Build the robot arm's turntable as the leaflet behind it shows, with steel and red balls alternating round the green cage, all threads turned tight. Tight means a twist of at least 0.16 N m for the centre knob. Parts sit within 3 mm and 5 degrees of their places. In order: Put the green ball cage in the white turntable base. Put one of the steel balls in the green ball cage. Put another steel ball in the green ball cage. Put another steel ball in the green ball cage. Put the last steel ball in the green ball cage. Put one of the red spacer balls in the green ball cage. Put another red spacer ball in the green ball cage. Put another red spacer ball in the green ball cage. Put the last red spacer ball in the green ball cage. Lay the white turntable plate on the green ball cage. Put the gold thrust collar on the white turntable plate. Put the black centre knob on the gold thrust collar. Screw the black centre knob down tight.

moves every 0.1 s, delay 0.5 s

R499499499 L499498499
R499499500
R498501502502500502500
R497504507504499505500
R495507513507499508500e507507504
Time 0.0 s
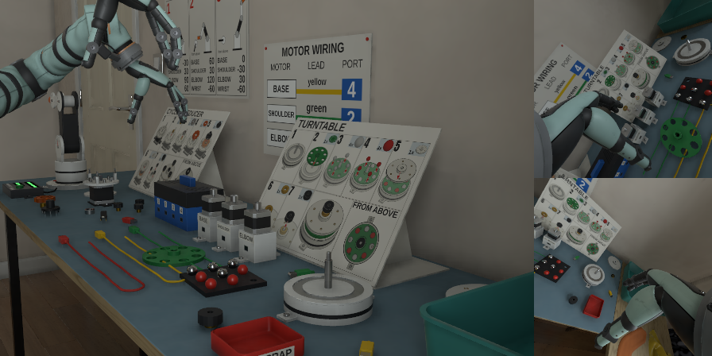C509 R459493426500600500597500525081t513490603i518589604m503590605e442469348 L446516531500600500403500476081t513510603i518411604m503410605e368497568

R493510519510499512500e508508505
R490512524513499516500e511512506
R486513529517501521500e514517507
R482512534520503526500e516521508
R479508537522505533500e517525508 L499499499
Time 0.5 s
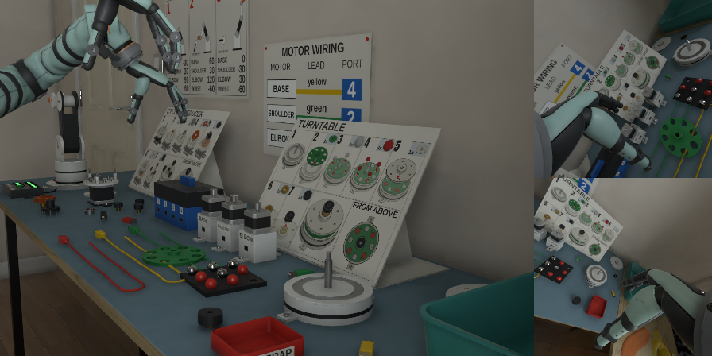C509 R458494429495600504597504525081t513490603i518589604m503590605e444471349 L446516531500600500403500476081t513510603i518411604m503410605e368497568

R476502539525507540500e517530507
R477493540526511548500e517535507
R483482538526515556500e517541508
R494471534526518564500e515546507
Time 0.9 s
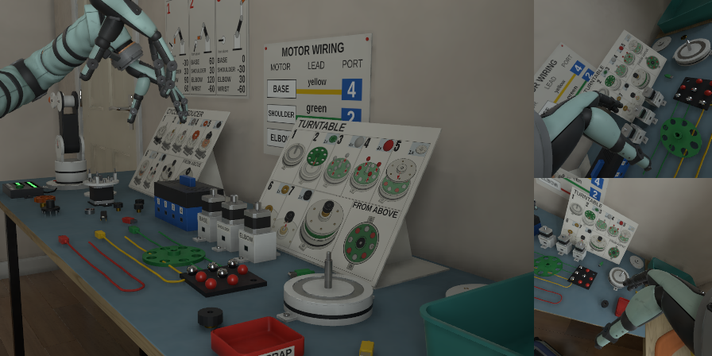C509 R453500441468592525593525528081t513490603i518589604m503590605e450477352 L446516531500600500403500476081t513510603i518411604m503410605e368497568

R511465528524520573500e512550505
R534463520521521581500e509555505
R559470511519522588500e505559505
R581485501518521594500e500561504
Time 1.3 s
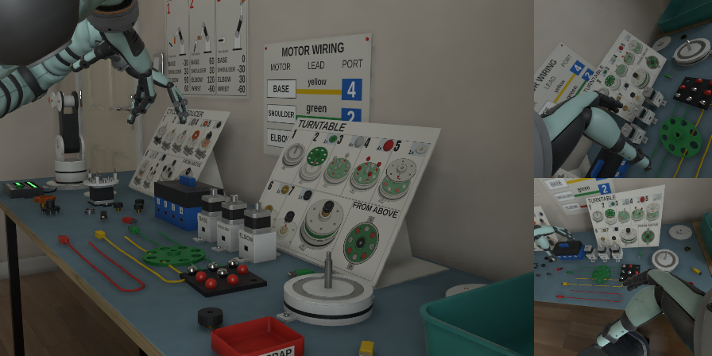C509 R443500458433552553572561532081t513490603i518589604m503590605e455487356 L446516531500600500403500476081t513510603i518411604m503410605e368497568

R594506492518519596500e496559505
R594526489519516595500
R581538492519514590500
R560540502518512581500
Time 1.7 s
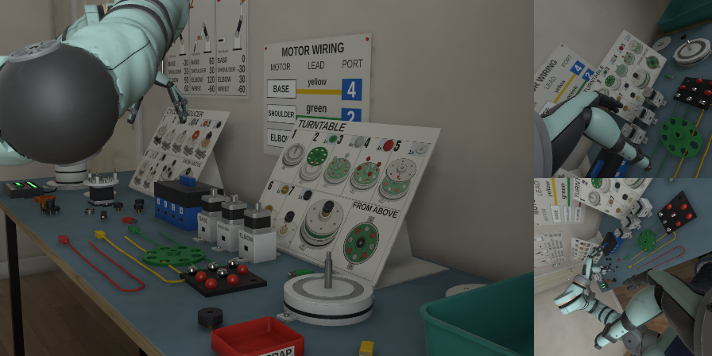C509 R452480472461447576485585551081t513490603i518589604m503590605e461512359 L446516531500600500403500476081t513510603i518411604m503410605e367497568

R536533514516510571500e503512532
R515523524514509562500e506497538
R500514528511510554500e507488541
R492512524508512547500e505485539
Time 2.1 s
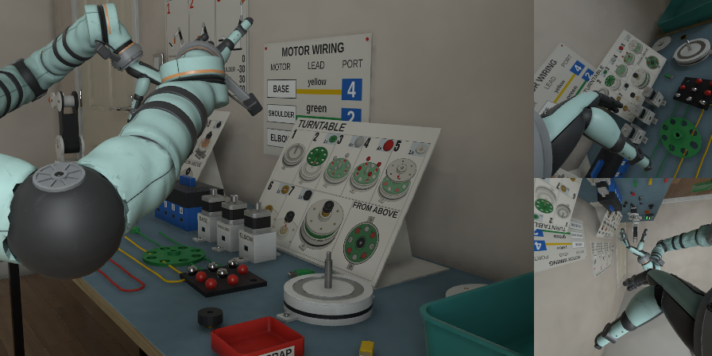C509 R495486470568453556434495575081t513490603i518589604m503590605e459533363 L446516530500600500403500476081t513510603i518411604m503410605e367497568

R491517514506514543500e503487533
R493524502503517541500e501491526
R495530492501519538500e499496520
R497533484499520534500e498501515
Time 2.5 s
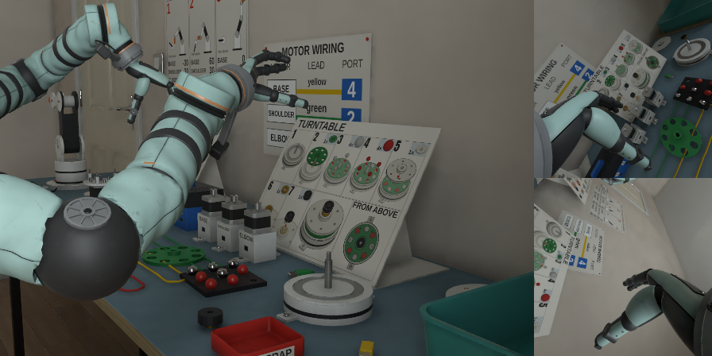C509 R510502477586528542487432572081t513490603i518589604m503590605e461533378 L446516531500600500403500476081t513510603i518411604m503410605e367497568

R497535478497520531500e497505511
R497534476496519528500e497507508
R496530475495517524500
R495526476495515520500
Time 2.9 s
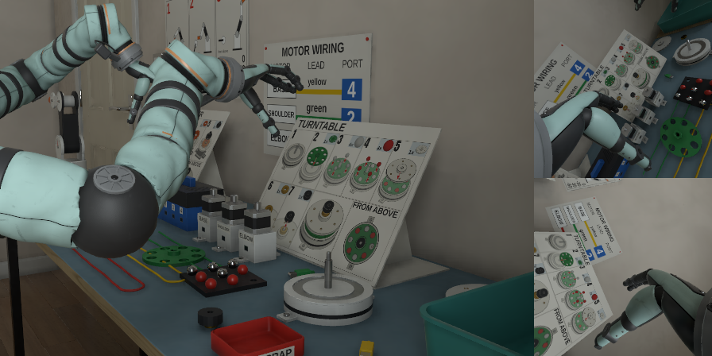C509 R506513481560574529547438563081t513490603i518589604m503590605e462530389 L446516531500600500403500476081t513510603i518411604m503410605e368497568

R495521479495513516500
R496517482495511513500
R496512485495509510500e498505505
R496508488496506507500e498505505
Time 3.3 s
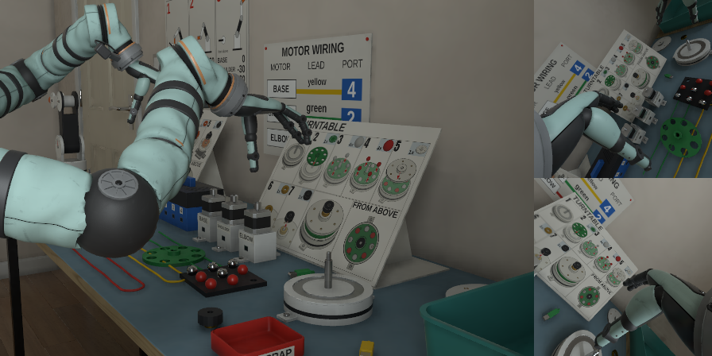C509 R504530471527595514584470545081t513490603i518589604m503590605e460533392 L446516531500600500403500476081t513510603i518411604m503410605e368497568

R497505492497504505500e498503503
R498502494
hold
R499499498500501500500
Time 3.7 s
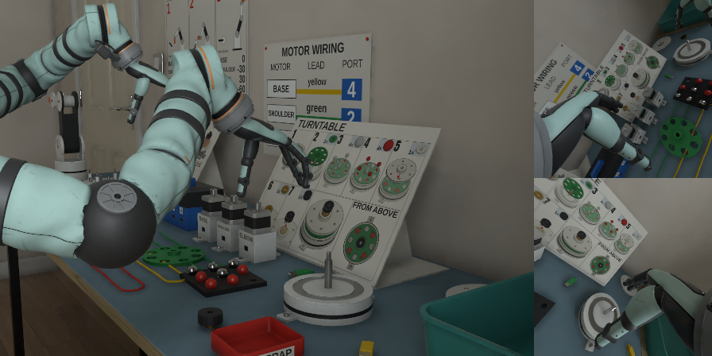C509 R502539463506600504595493530081t513490603i518589604m503590605e460536393 L446516531500600500403500476081t513510603i518411604m503410605e367497568

hold
hold
hold
hold
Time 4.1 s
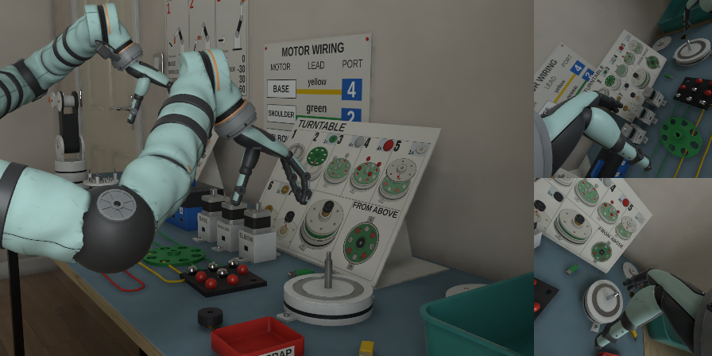C509 R501542460500600500597500525081t513490603i518589604m503590605e459537393 L446516531500600500403500476081t513510603i518411604m503410605e367497568

hold
R498497497
hold
R498497498
hold
R499498499
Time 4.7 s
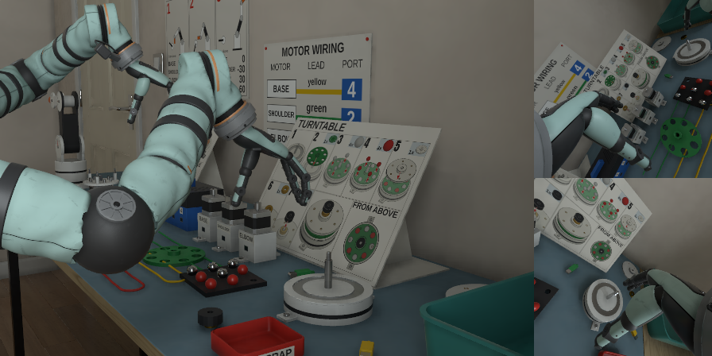C509 R501542460500600500597500524081t513490603i518589604m503590605e459537393 L446516531500600500403500476081t513510603i518411604m503410605e367497568

R499497499 L499497499
R498491499e499491499 L498491499e499493499
R498482498e496479497 L497483498500500499500e496482498
R497474498500500499500e493470497 L496475498e496476497
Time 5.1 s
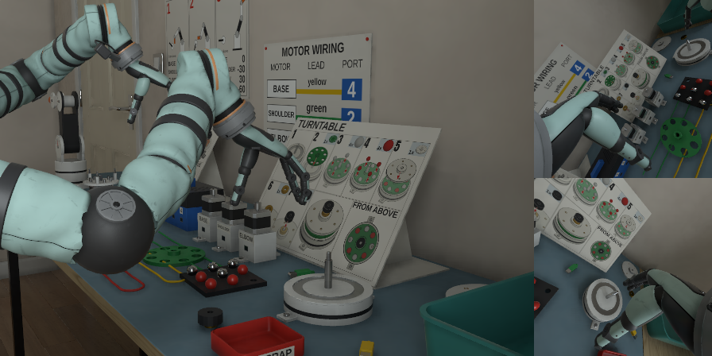C509 R501541460500600500597500524081t513490603i518589604m503590605e459537393 L446516531500600500403500476081t513510603i518411604m503410605e367497568

R496471498e492468499 L496471498e499475497
R498473498e492471500 L498473498e501476497
R500477499e492474500 L501477499e502478497
R501482499e492477500 L502481499e501481498
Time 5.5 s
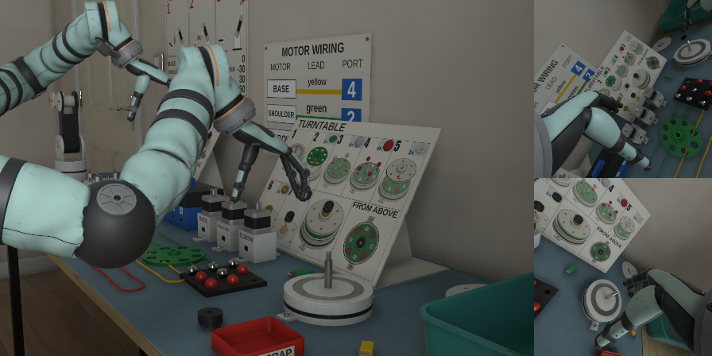C509 R501538460500600500597500524081t513490603i518589604m503590605e459532393 L446513531500600500403500476081t513510603i518411604m503410605e366493567

R500482499e492478501 L501481499e500481498
R499481499e492479502 L500481499e500481498
R499485499e491482502 L500484499e500481498
R500492499e491487502 L500491499e500485498
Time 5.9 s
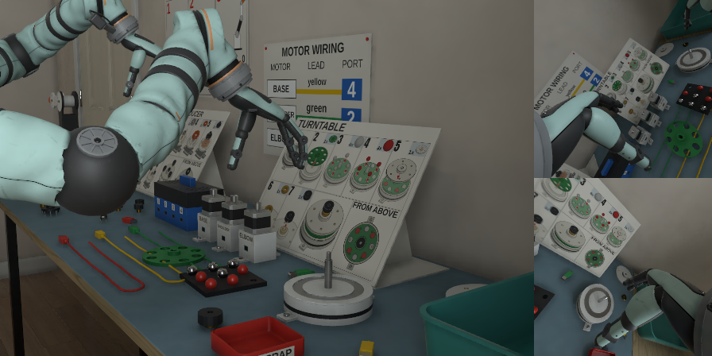C509 R500527459501600500597499524081t513490603i518589604m503590605e456521392 L445502530501600500403501476081t513510603i518411604m503410605e365484566

R500498499500500501500e494496502 L500498499e501493499
hold
L501499499500500501500
hold
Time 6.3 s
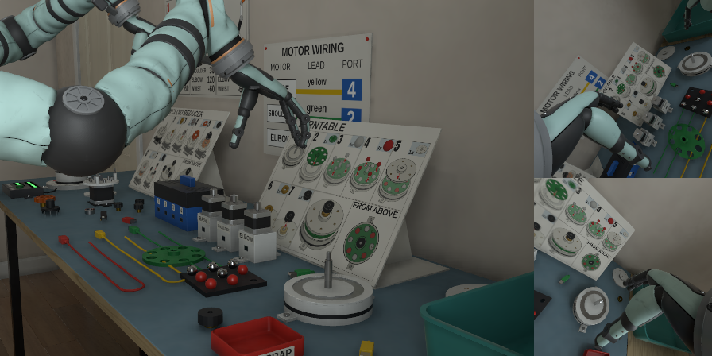C509 R501519460501600500597499524081t513490603i518589604m503590605e452509393 L446494531500600500403500476081t513510603i518411604m503410605e364473565

hold
B501499502
R498497498 B503494511
B506487524
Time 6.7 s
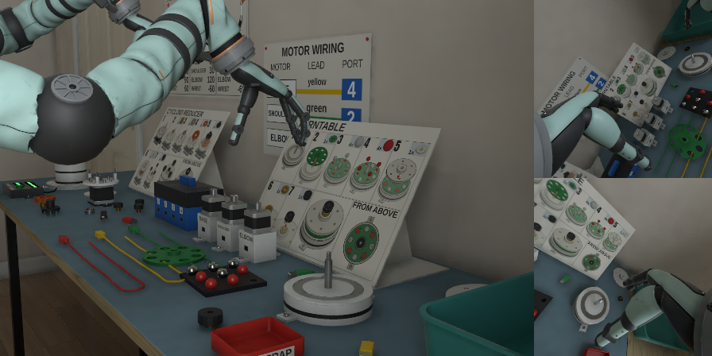C509 R501519460499600499597501525081t513490603i518589604m503590605e450508393 L446494531499600500403499476081t513510603i518411604m503410605e364471565

B510480536
R501499496501500500500 B514474547
B518469557
B520465565
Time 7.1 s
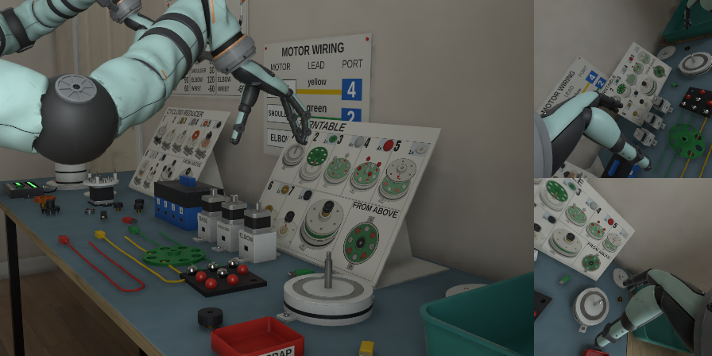C509 R501519461500600499597500526081t513490603i518589604m503590605e452508394 L445494532500600500403500475081t513510603i518411604m503410605e363471564

B522462570
B523461574
B523461575
L499498499 B523461573
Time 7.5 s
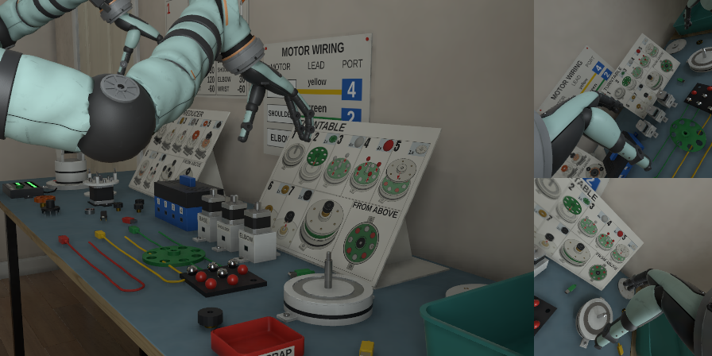C509 R504519471500600500593500537081t513490603i518589604m503590605e460509397 L441494534499600500407499464081t513510603i518411604m503410605e357471559

B521463569
B519466562
B516471553
B513477544
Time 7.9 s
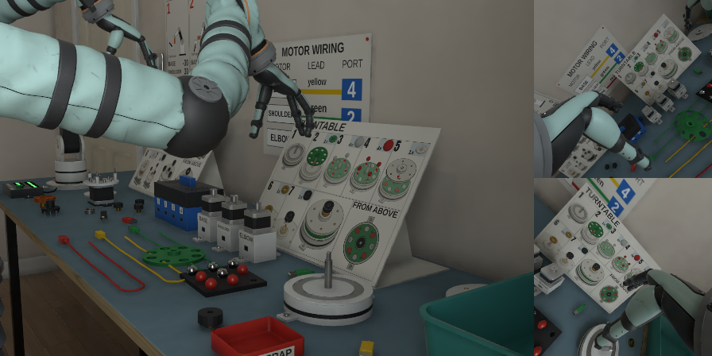C509 R506519490500600500583500556081t513490603i518589604m503590605e478508409 L430494539499600500417499445081t513510603i518411604m503410605e343471545

B509483532
B505489519
hold
hold
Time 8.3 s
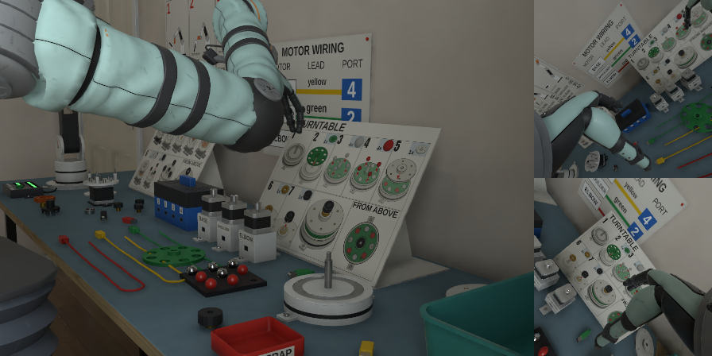C509 R504519510500600500569500573081t513490603i518589604m503590605e496508427 L419494540499600500431499428081t513510603i518411604m503410605e331471525

hold
hold
hold
hold
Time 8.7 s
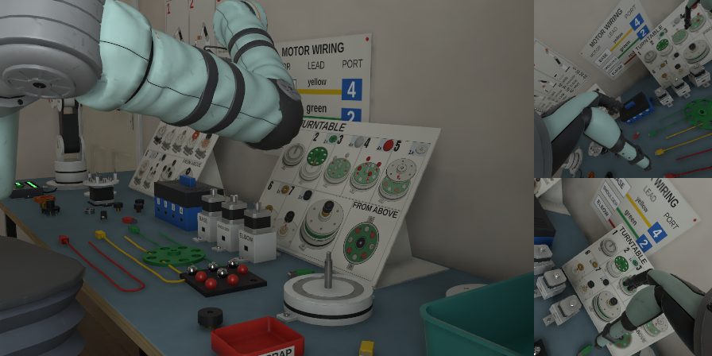C509 R502519515500600500564500577081t513490603i518589604m503590605e500509432 L416494540499600500436499423081t513510603i518411604m503410605e328471519

hold
hold
hold
hold
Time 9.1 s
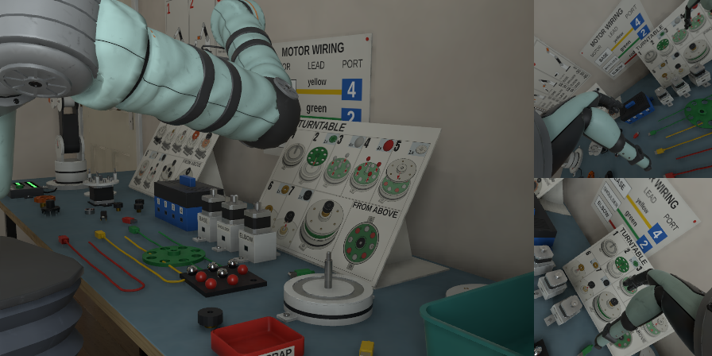C509 R501519516500600500564500577081t513490603i518589604m503590605e500508432 L415494541499600500436499423081t513510603i518411604m503410605e329471519

hold
Ri501500500m501500500
Ri502500500
Rm502500500
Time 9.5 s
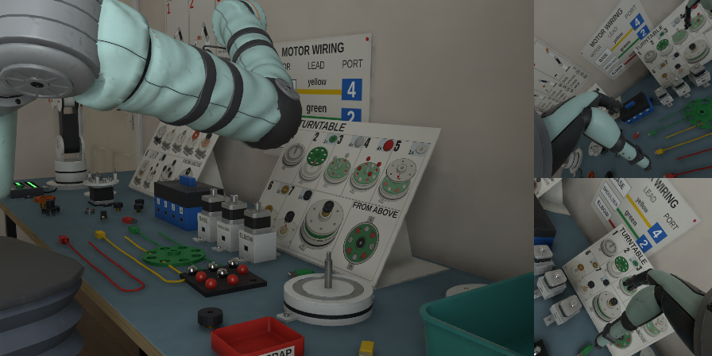C509 R501519515500600500564500577081t513490603i518589604m503590605e500509432 L415494541499600500436499423081t513510603i518411604m503410605e329471519

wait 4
R490508500t500503501i500493501m500496500
R478519503t500509501i500488501m500490500
R470526505t500511501i500486501m500488500
R465530506t500512500i500488500m500488500
R463532506500499500500t500511500i500489500m500488500
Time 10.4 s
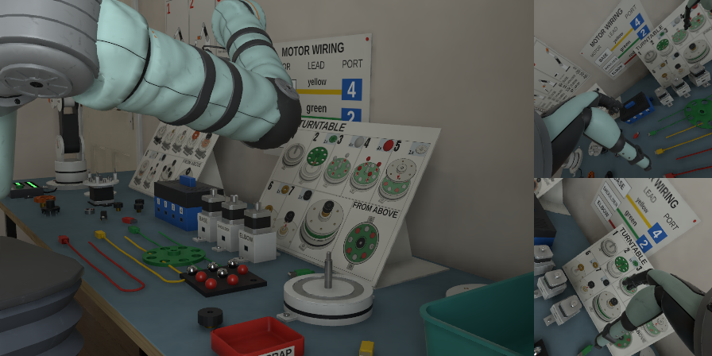C509 R501519515500600500564500577081t513490603i520589604m505590605e500509432 L415494541499600500436499423081t513510603i518411604m503410605e329471519

R463533506t500511500i500489500m500488500e488507505
R463533506t500511500i500495500m500489500e488504506
R464532506t500505500i500496500m500495500
R464532507t500504500m500497500
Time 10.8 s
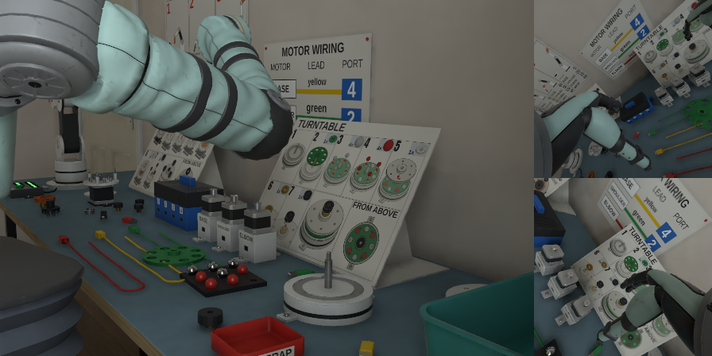C509 R491528518500600500564500577066t513499605i520576606m505579605e494515434 L415494541499600500436499423081t513510603i518411604m503410605e329471519

R464532507501499500500t500501500i500498500
R464532506t501512498i500493499m500493498
R467530505t500502500i500498500m500499500
R477526503500499501500i500501500
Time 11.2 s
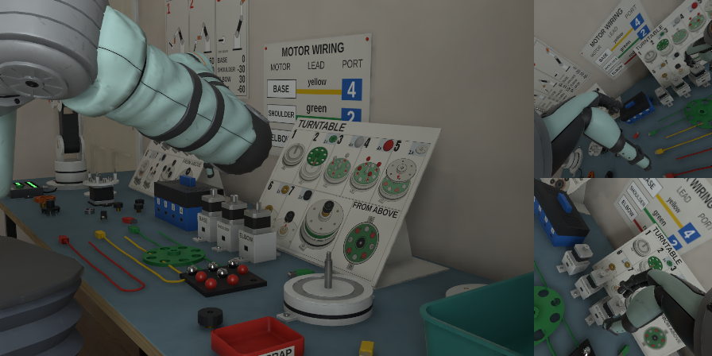C509 R477542521501600500563500577044t513510605i520565606m505567605e490518435 L415494541499600500436499423081t513510603i518411604m503410605e329471519

R487520501e492498504
R494510500e498496503
R499502499e499498502
hold
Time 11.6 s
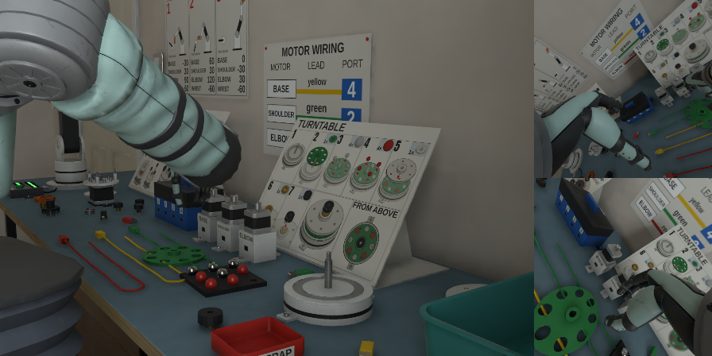C509 R459559525501600500563500578031t513518604i520561605m505562604e476524439 L415494541499600500436499423081t513510603i518411604m503410605e329471519

hold
R500507498
R500516499e498500501
R500521499e499496502
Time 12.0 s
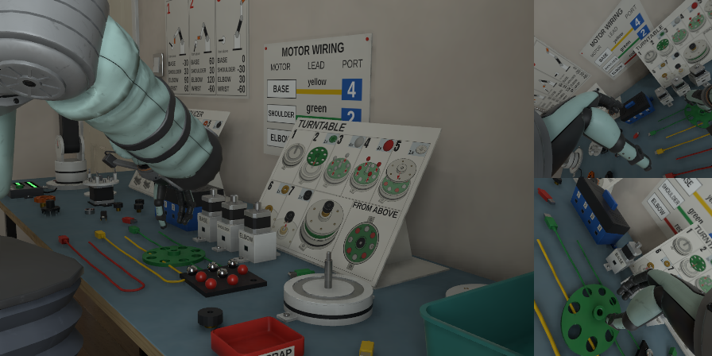C509 R454566526500600500562500578035t513515605i520563605m505563605e474523440 L415494541499600500436499423081t513510603i518411604m503410605e329471519

R501522499e499495503
R501519498e498495503
R500514498e498495503
R500506498e498496503
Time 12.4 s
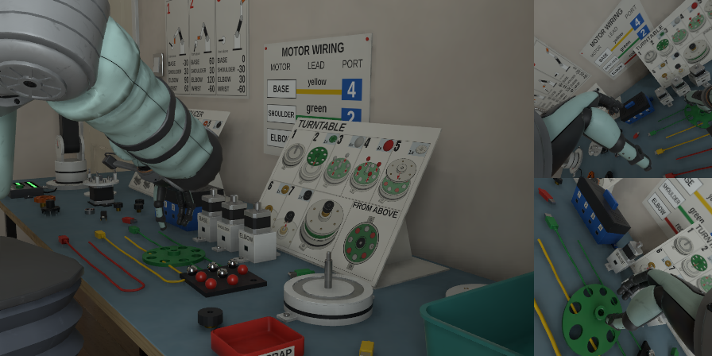C509 R454569526500600500562500578035t513515605i520563605m505563605e474524440 L415494541499600500436499423081t513510603i518411604m503410605e329471519

hold
hold
Rt500503500i500497500m500497500
Rt500505500i500495500m500495500
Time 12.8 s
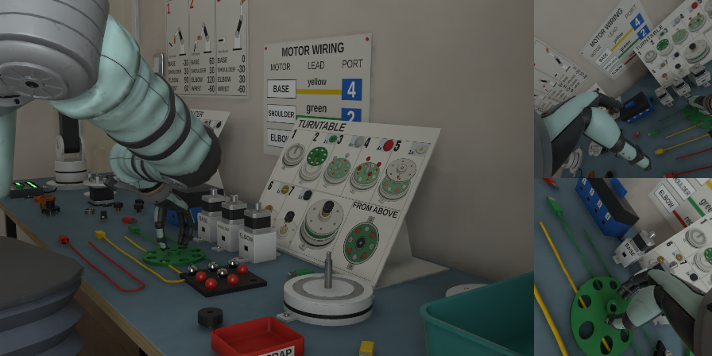C509 R454579526500600500562500578035t513515605i520563605m505563605e473522441 L415494541499600500436499423081t513510603i518411604m503410605e329471519

Rt500505500m500495500
Rt500505500i500495500m500495500
Rt500505500i500495500m500495500
Rt500505500i500495500m500495500
Rt499500500i500495500m500495500
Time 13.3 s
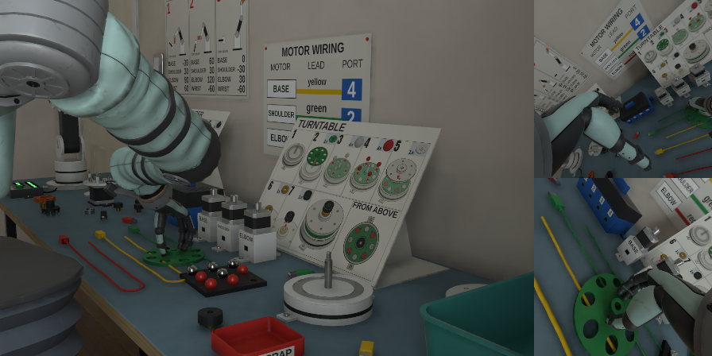C509 R454580526500600500562500578035t513516605i520563605m505563605e473521442 L415494541499600500436499423081t513510603i518411604m503410605e329471519

Rt500499500i500495500m500500499
Rt500508498i500497499m500496498
Rt501517495i499495498m500494497
Rt502523493i499493497m499491497
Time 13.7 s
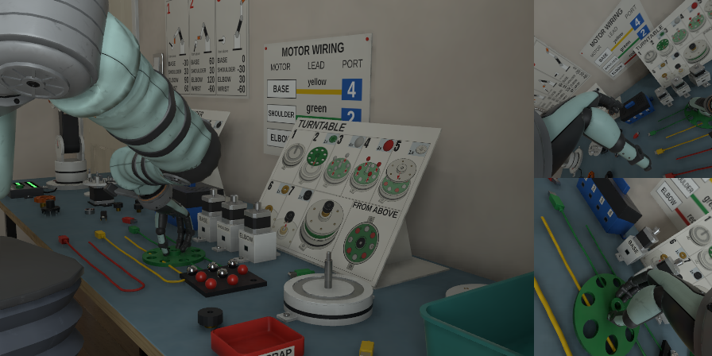C509 R454580526500600500562500578023t513521605i520557605m505557605e473521442 L415494541499600500436499423081t513510603i518411604m503410605e329471519

Rt502521493i499492497
Ri499491497m499490497
Rt502519494
hold
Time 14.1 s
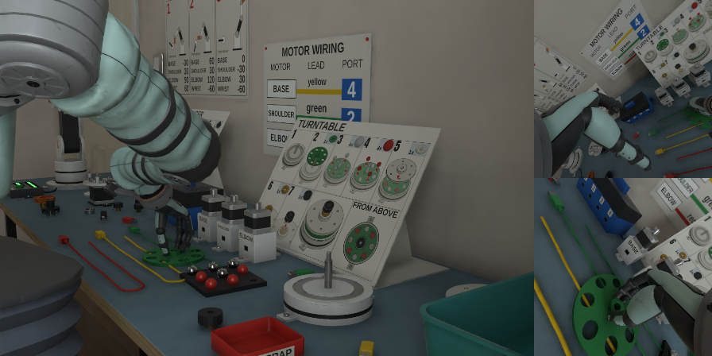C509 R454580526500600500562500578021t513520605i520553606m505555605e473521442 L415494541499600500436499423081t513510603i518411604m503410605e329471519

R501496498
R504485495
R509474490
R517472480500495500500
R526476471500490500500
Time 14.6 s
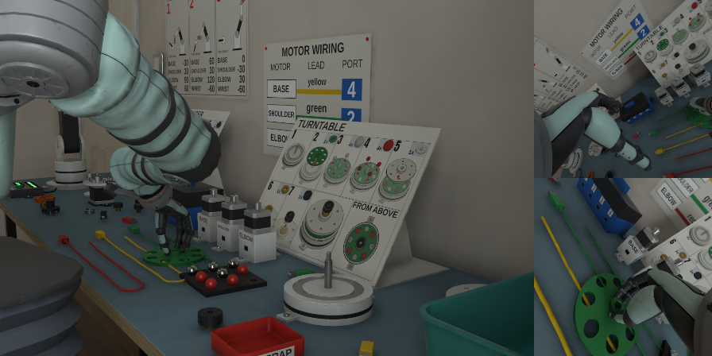C509 R454580526500600500562500578018t513524604i520554605m504555605e473521442 L415494541499600500436499423081t513510603i518411604m503410605e329471519

R532481465500488500500e550495469
R535485462499488500500e548493465
R534486461499489500500e543492462
R533485462499491500500e538491461
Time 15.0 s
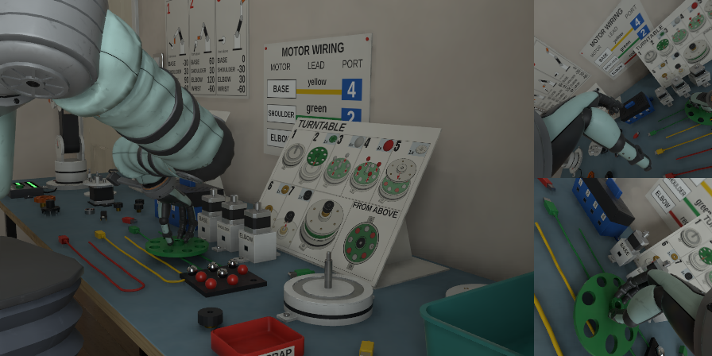C509 R458572522500600500560500580018t513524604i520554605m504555606e483520438 L415494541500600500436499423081t513510603i518411604m503410605e329471519

R533484461499498500500e532490462
R532483461499505501500e527489464
R532483461499507501500e524488464
R532483461499507500500e521486463
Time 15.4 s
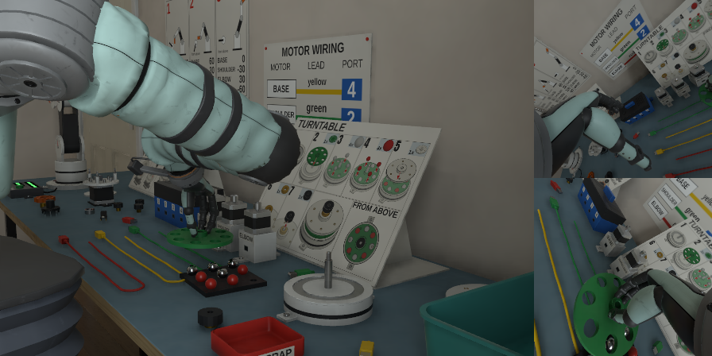C509 R472565506500600501545499589018t513524604i520554605m504555606e504518423 L415494541499600500436499423081t513510603i518411604m503410605e329471519

R532483461499507500500e519484462
R533482462499508500500
R535484463499509500500
R538486466499508500500
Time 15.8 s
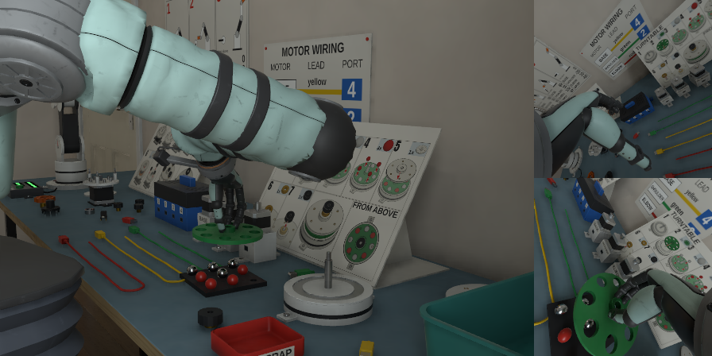C509 R486558490500600501547499588018t513524604i520554605m504555606e517514406 L415494541500600500436499423081t513510603i518411604m503410605e329471519

R542491471
R545495476
R545500485500500500500t501518494i498490497m501490496
R542506493
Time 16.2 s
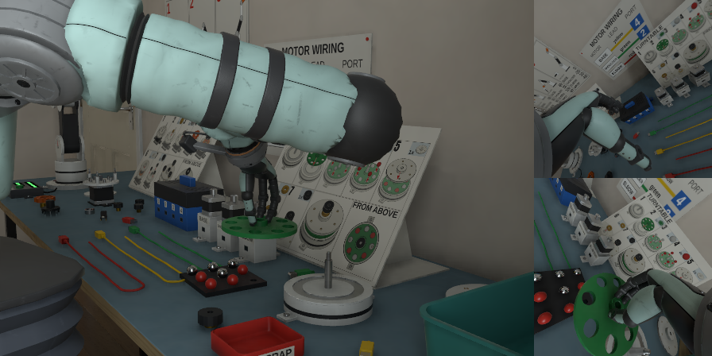C509 R501551474500600501557499582018t513524604i520554605m504555606e524506388 L415494540500600500436499423081t513510603i518411604m503410605e329471519

R532509497
R519508499
R508504499
hold
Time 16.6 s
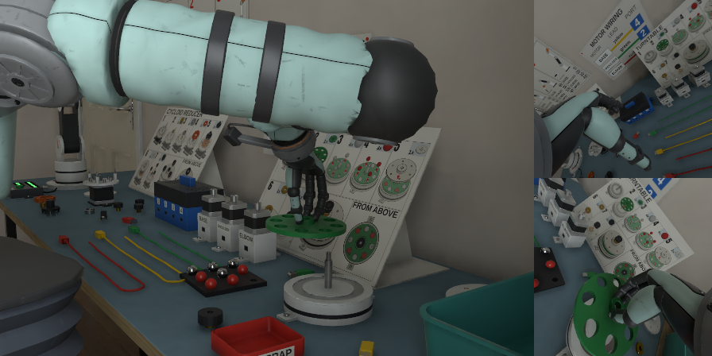C509 R520550464500600500559500580018t513524604i520554605m505555606e526501373 L415494540499600500436499423081t513510603i518411604m503410605e329471519

hold
hold
hold
hold
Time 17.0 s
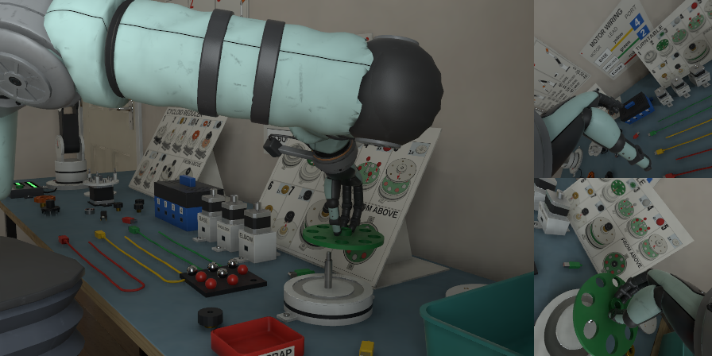C509 R530553463500600500559500580018t513523604i520553605m506555606e526501370 L416494541499600500436499423081t513510603i518411604m503410605e329471519

R500498500500499500500
R499498501
hold
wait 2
R493500495500501500500
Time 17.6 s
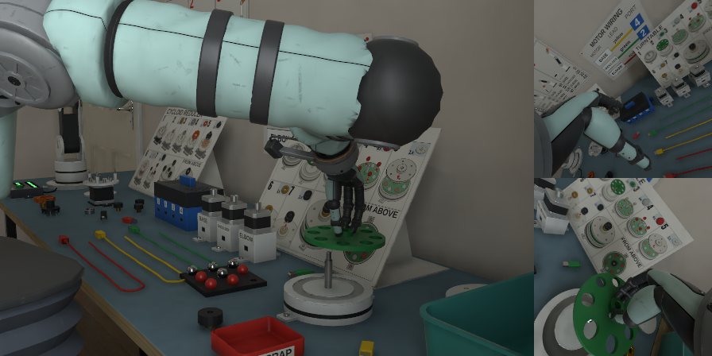C509 R530553463500600500559500580018t513523604i520553605m506555606e526501370 L416494540499600500436499423081t513510603i518411604m503410605e329471519

R486502492
R485504491
R488505493500501500500
R493503496
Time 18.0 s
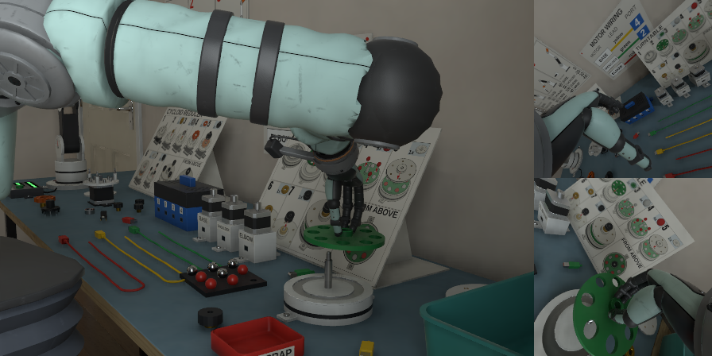C509 R530553464500600500559500581018t513523604i520553605m506555606e526502371 L415494540499600500436499423081t513510603i518411604m503410605e329471519

hold
hold
hold
hold
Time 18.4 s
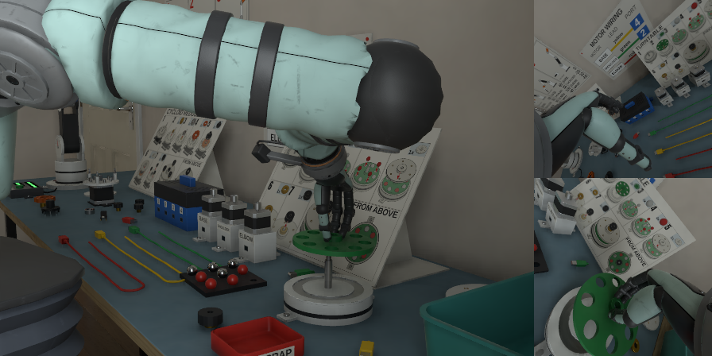C509 R525555461500600500560500580018t513523604i520553605m506555606e525503369 L415494540499600500436499423081t513510603i518411604m503410605e329471519

R500499499
R500500499
R499501499
R499502499
R499503499
R499504499
